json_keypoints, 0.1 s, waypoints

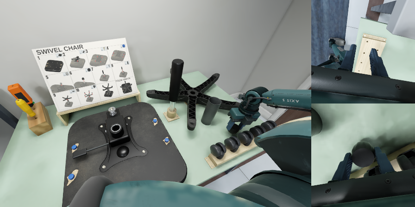R 313 -545 51, 1 0 -100, -34 -94 0, 47. L 197 473 160, 0 0 -100, 100 0 0, 30. Base. Head -22 44. Camera 105 -32 588, 67 -28 -69, -38 -92 0
{"right": {"points": [312.5, -545.7, 171.4, 324.7, -513.8, 51.5, 301.6, -577.2, 51.3]}, "left": {"points": [197.2, 472.5, 280.4, 222.4, 472.7, 160.4, 172.6, 472.7, 160.3]}, "base": [0.0, 0.0, 0.000], "head": [-0.391, 0.763]}

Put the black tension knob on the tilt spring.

{"right": {"points": [322.3, -494.9, 238.2, 332.8, -467.6, 118.3, 313.1, -521.8, 118.1]}, "left": {"points": [197.2, 472.1, 280.1, 221.9, 472.2, 160.0, 172.1, 472.6, 160.1]}, "base": [-0.2, 0.1, 0.000], "head": [-0.389, 0.764]}
